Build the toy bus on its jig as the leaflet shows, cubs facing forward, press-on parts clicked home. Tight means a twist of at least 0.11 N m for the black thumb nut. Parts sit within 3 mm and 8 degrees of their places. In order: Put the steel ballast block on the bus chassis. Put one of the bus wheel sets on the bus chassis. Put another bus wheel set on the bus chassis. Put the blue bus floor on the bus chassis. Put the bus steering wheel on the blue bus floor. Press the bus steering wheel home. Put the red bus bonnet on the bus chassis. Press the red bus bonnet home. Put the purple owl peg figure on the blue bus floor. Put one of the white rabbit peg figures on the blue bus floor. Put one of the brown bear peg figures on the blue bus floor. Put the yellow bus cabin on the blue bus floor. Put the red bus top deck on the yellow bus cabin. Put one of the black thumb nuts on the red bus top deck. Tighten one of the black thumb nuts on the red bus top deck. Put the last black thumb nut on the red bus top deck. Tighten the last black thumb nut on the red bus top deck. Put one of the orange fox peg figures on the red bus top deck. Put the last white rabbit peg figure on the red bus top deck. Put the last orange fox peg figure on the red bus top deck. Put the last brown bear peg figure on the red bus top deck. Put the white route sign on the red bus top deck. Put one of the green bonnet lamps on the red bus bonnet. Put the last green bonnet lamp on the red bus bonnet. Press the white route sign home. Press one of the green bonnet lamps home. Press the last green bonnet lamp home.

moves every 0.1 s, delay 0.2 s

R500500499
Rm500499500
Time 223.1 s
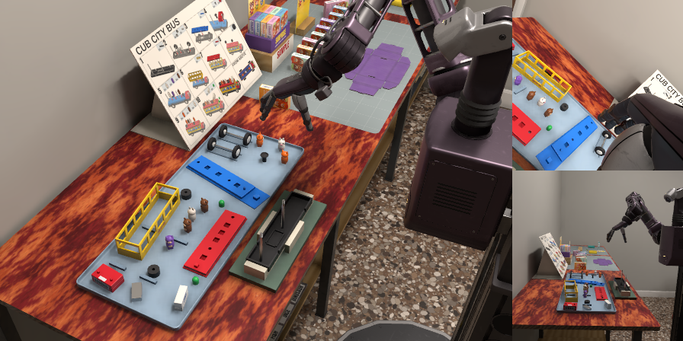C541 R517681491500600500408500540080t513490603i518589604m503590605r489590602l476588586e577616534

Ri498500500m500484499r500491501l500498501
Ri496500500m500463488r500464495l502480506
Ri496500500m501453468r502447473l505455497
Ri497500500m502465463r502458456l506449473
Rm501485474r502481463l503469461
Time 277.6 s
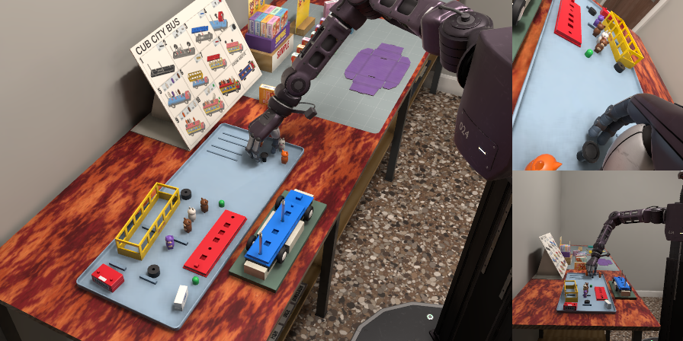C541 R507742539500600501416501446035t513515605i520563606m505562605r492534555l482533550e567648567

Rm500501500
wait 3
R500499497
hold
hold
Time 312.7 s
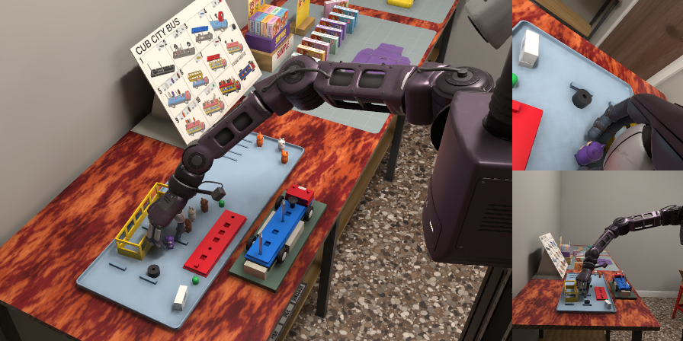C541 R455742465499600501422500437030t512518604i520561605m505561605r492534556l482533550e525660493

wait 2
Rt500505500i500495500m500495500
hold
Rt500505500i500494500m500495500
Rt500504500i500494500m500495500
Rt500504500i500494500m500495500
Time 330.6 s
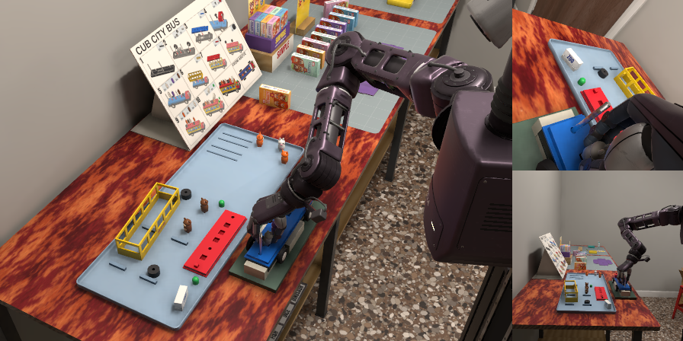C541 R507731457499600499400499496011t512526605i520549605m505552605r491535548l482535544e551659517

R490483533498500496500t502507498m500497499r500500501
R486496544496500494500
R485509548496500494500
R485517548496500494500t501508498m500496498
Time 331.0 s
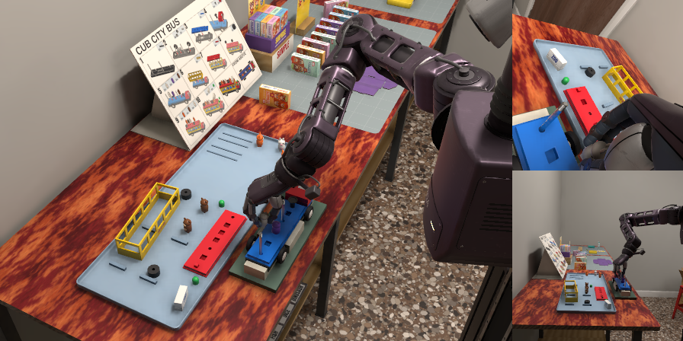C541 R504724468504600497400504496011t512527604i520549606m505552605r491535549l482535544e559650522

R485520547497500495500i499495498
R486522546497500495500r500500499
R487523543497500495500
R490523530
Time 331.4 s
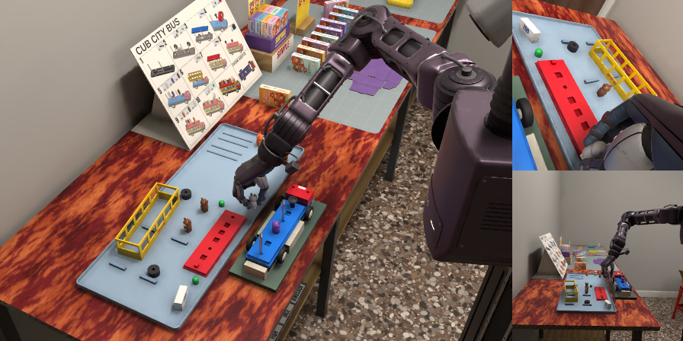C541 R499731484511599492401511496011t512527604i520549606m505552605r492535549l482535544e563648523

R495522516
R499515505500500499500
hold
hold
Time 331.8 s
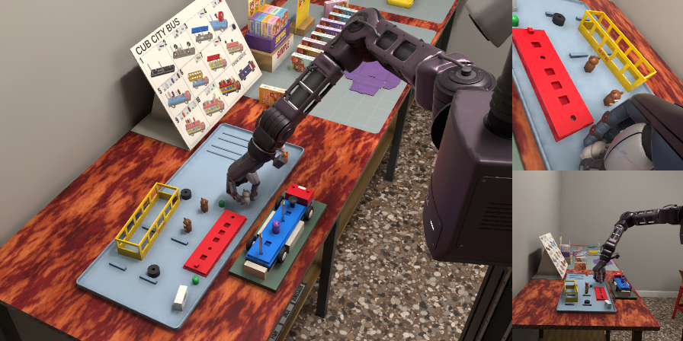C541 R496740495515598489401515495011t512527604i520549605m505552605r492535548l482535544e559650522

hold
R501501499501500501500
R501503498
R501504498502500502500t502509498
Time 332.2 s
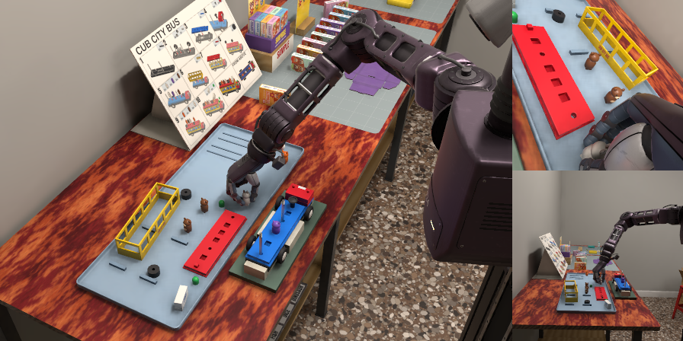C541 R496740495515598489401515496011t512527604i520549605m505552605r492535548l482535544e559650522

R500504498502500502500
R501505499502500502500
R501504498502500502500
R501504498502500502500
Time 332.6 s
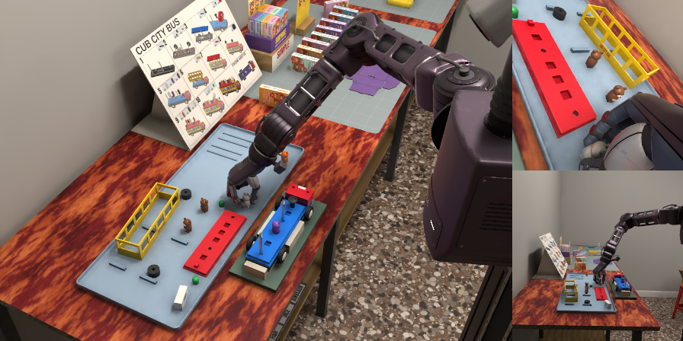C541 R496742495513599492401512496011t513527605i520549605m505552605r492535548l482535544e559652522

R500503499502500502500
R501502499
hold
hold
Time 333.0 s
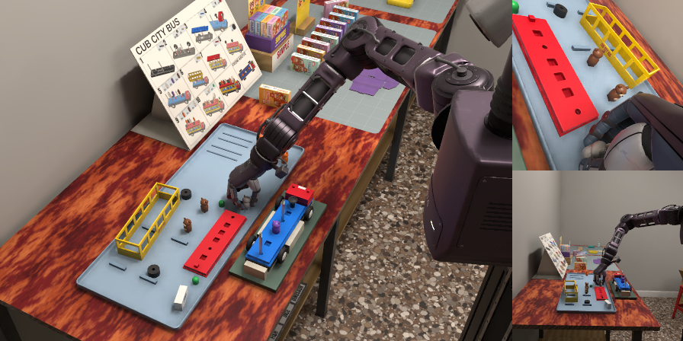C541 R496743495510599494401510496011t513527605i520549605m505551605r492535548l482535544e560654522

hold
Rt501504499i500498500m500498500
Rt500501500i500499500m500499500
Rt500498500i500502500m500502500
Rt500496500i500504500m500504500
Rt500490500i500513500m500511500r500500501l500500501
Ri500512499m500511500l500499503
Ri499508499m500505500r500499505
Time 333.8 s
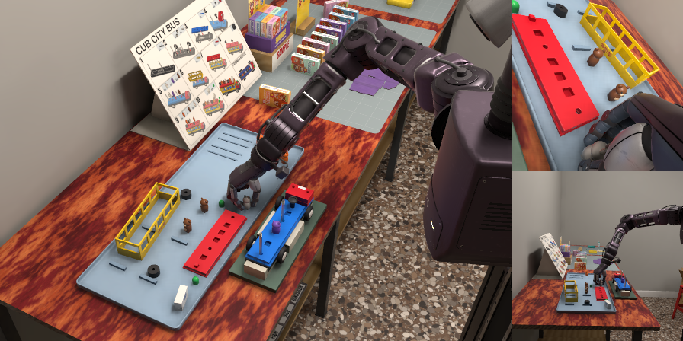C541 R496744495511599494401510496017t513524605i520552606m505555605r492535548l482535544e560654522

Rt500498500i500502500l501498504
Rr500500503
Rr500500502
R500497499t500501500r500500502l500500501
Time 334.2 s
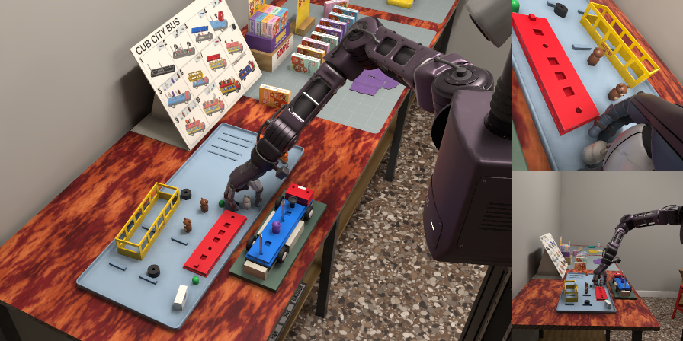C541 R496744495511599494401510496033t512516605i520562605m505562605r492534553l482533548e560654522

R499493500l500500501
R499489500
R499486500
R499484500
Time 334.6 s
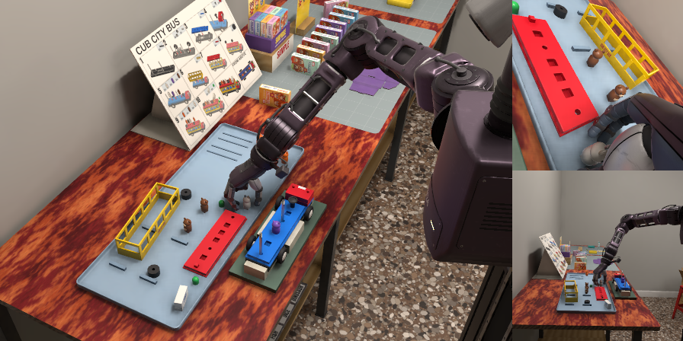C541 R496742495511599494401510496032t513517605i520562606m505562605r492534555l482533550e560653522

R499483500
R499484500
R499486500
R499490500
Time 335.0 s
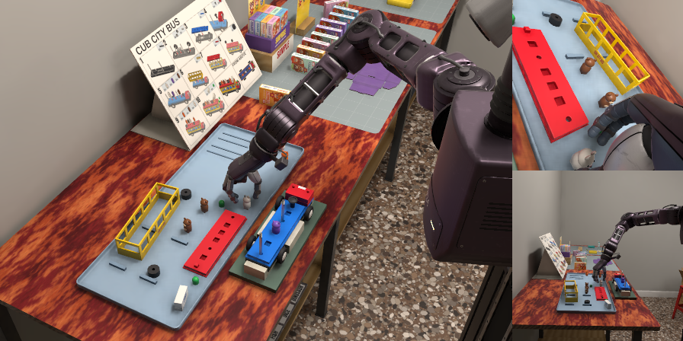C541 R495736496510599494401510496032t513517605i520562606m505562605r492534555l482532550e562650523

R500495499
hold
hold
hold
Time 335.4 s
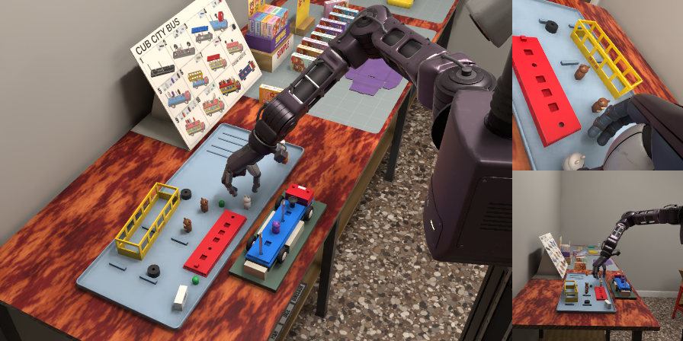C541 R495733496511599494401510496032t513517605i520562606m505562605r492534555l482532550e563648524

R503503498502497505500t500501500i500499500
R505507498504493509500
R506515498505493509500
R504520498503495506500
R501521498502497503500
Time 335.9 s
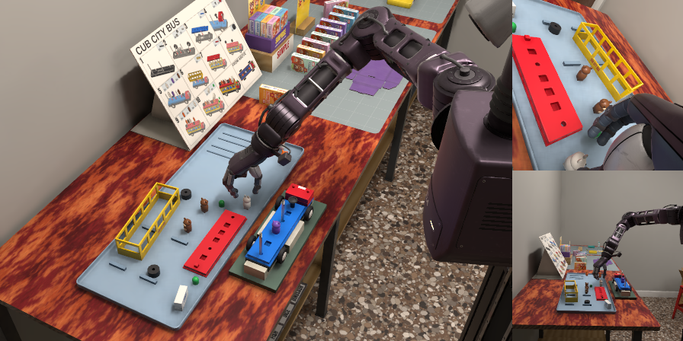C541 R495734496505600497400505492031t513517605i520561606m505562605r492534555l482532550e565650524

R500517499
R500509499
R501503499
hold
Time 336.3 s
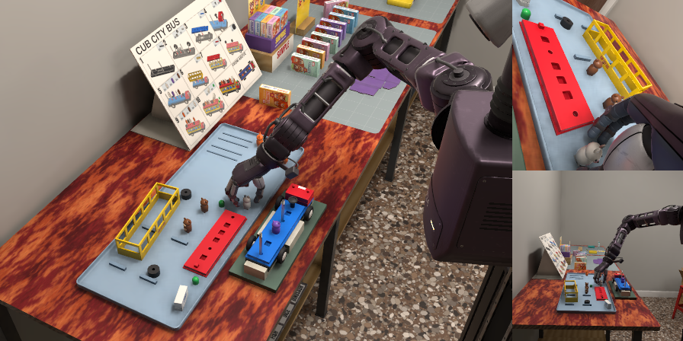C541 R496742496500600500401500487031t513518605i520561606m505562605r492534555l482532550e564655523

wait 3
Rt500506500i500494500m500496501
hold
Rt500506500i500494500m500495500
Rt500506500i500494500m500494500
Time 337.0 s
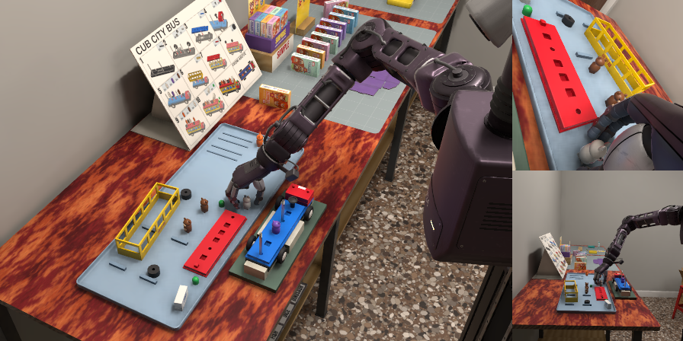C541 R496743496500600500401500487026t513520605i520558606m505560606r492534555l482532550e565655523

Rt500506500i500494500m500494500
Rt500506500i500494500m500494500
Rt500501499i499498499m500494499
Rt500504499i499497499m500498499
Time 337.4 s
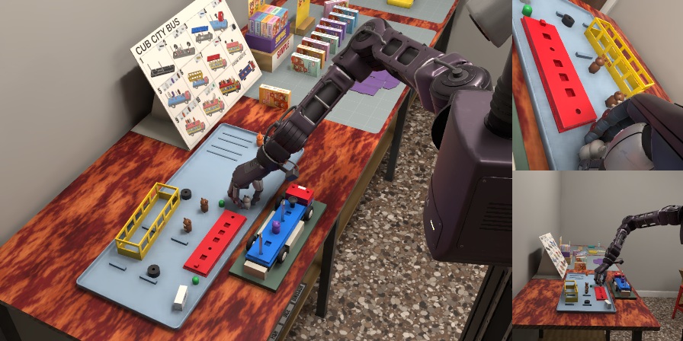C541 R496743496500600500401500487014t513526605i521552606m505554606r492534555l482532550e565655523

Rt501510497i499495498m500497498r500500499l500501499
Ri499496499m500499499r500500498l501500498
R500498498t501509498m500498499
R501490496r500500498l500500498
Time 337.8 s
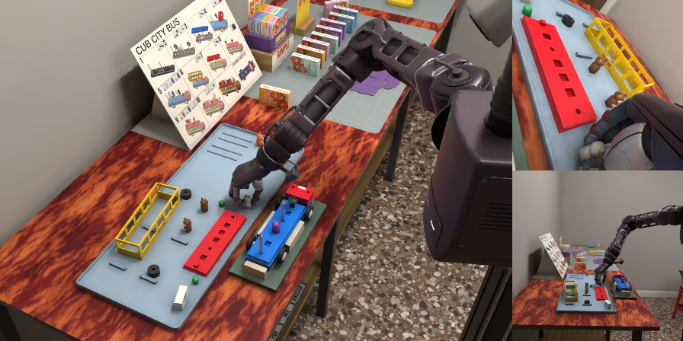C541 R496743496500600500401500487012t512526605i520551606m505552605r492534555l482533550e565655523

R502480491t501507498i499495499m500497499r500500498
R507472477500501500500
R511469463500502500500t501508498m500496499r500501498l500501498
R514469454500502500500
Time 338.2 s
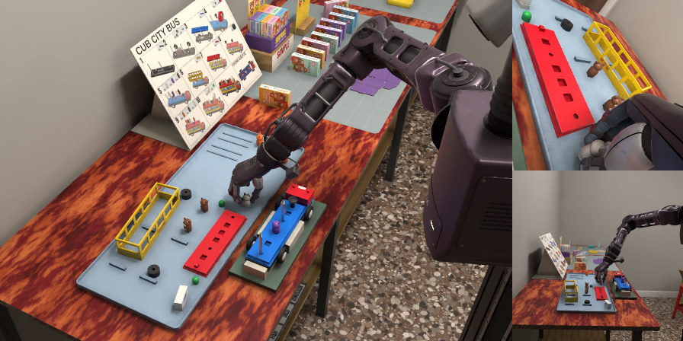C541 R497738493500600500401500487012t512527605i520551606m506552606r492534552l482533547e566653524

R514471451500502500500t501509497r500501498e493496499
R514473449499502500500t501510497i499494498m499496498l500501499
R514477449499502500500
R514488452500502499500r500500499l500500499
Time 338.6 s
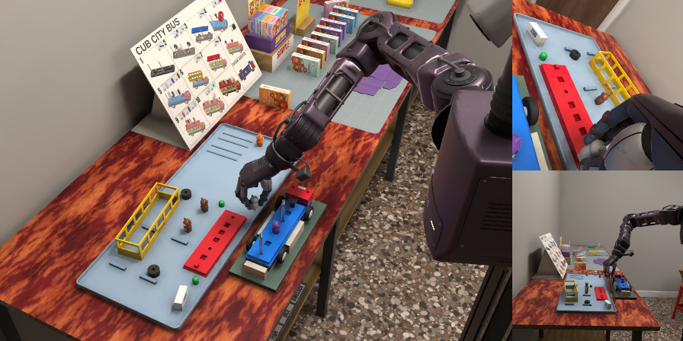C541 R502726476499600500400499491011t512527605i520551606m506552606r492535550l482534545e564652523

R513501457500502499500i499495498
R508515472
R504523487e489514492
R501519498
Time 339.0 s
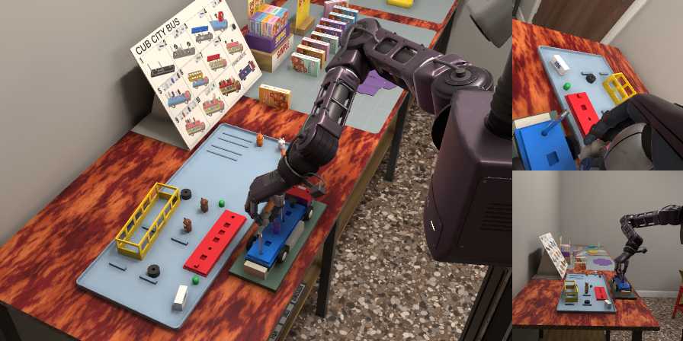C541 R507722458500600500400500493011t512528605i520550606m505552605r492535549l482534544e555657519

hold
hold
hold
hold
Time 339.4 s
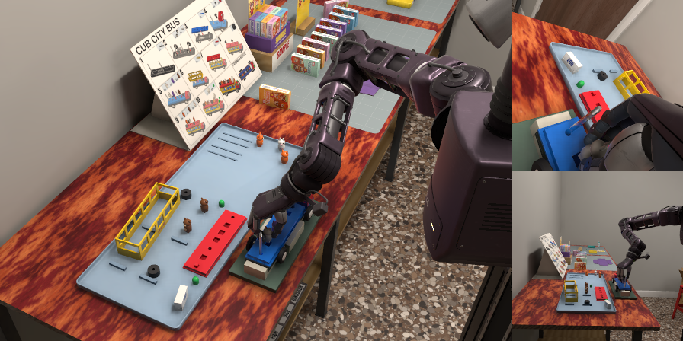C541 R508728457500600500400500494011t512528605i520551606m505552605r492535549l482534544e554659518

hold
hold
R499499499
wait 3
R501502499500504500500
R501504499500507501500
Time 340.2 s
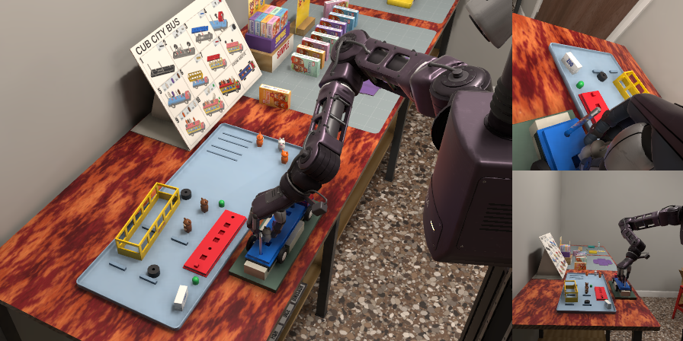C541 R507728457500600500400500493011t512528605i520551606m505552605r492535549l482534544e554659518

R501506499500508501500
R501507499501506500500
R501507499
R501507499
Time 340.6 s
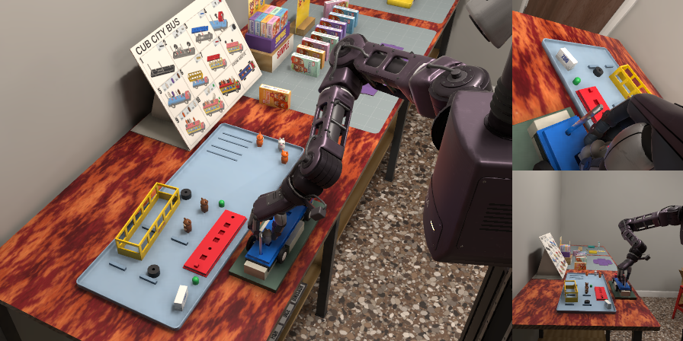C541 R508730457499600500400499502011t512528605i520551606m505552605r492535549l482534544e553662516

R501506499
hold
hold
hold
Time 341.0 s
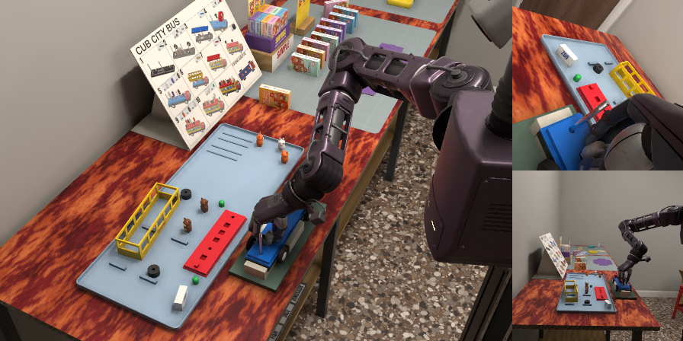C541 R508731456499600500400499503011t512527605i520550605m505551604r492535549l482534544e552663516

R499491501
R498479505499500499500
R493475519498500497500
R490482533497500495500
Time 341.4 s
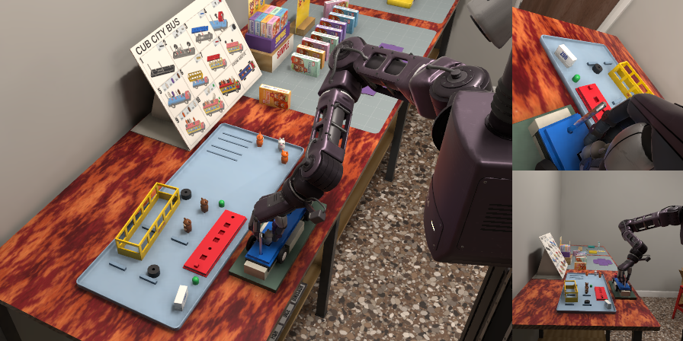C541 R508729457499600500400499503011t512527605i520550605m505551605r492535549l482534544e552662516

R486497544497500494500e525475516
R485510547496500494500
R484517548496500494500
R485520547496500494500
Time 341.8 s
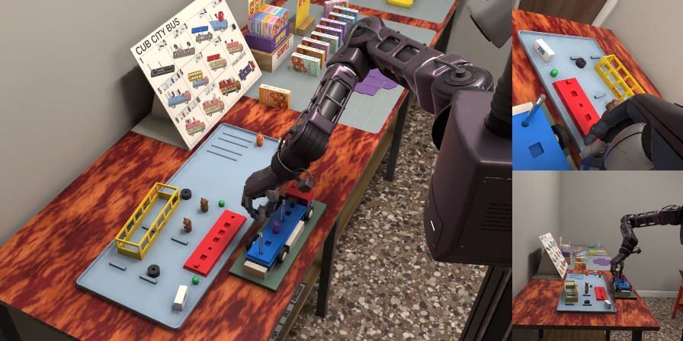C541 R503726473507600495400507503011t512527605i520550605m505552605r492535549l482534544e562652522

R485522546497500494500
R486523544497500495500
R490524531498500497500
R495523516499500498500
